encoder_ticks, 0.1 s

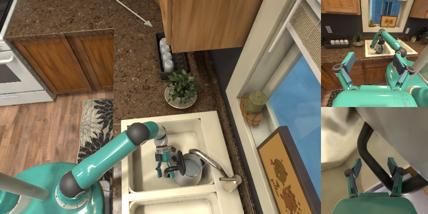R joints 58 46 96 120 -79 28, 106 -584 842, -87 -4 -50, -30 -76 58, 69. L joints 5 9 99 63 96 71, 390 92 1319, -16 -99 -7, -99 16 1, 96. Torso joints 574. Camera -155 -554 2009, 51 -3 -86, -10 -99 -2
2711,2575,3135,3418,1146,2363,69,2107,2147,3179,2760,3138,2858,96,574

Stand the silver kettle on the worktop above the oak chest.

2711,2576,3134,3419,1145,2363,69,2107,2147,3179,2760,3138,2858,96,574
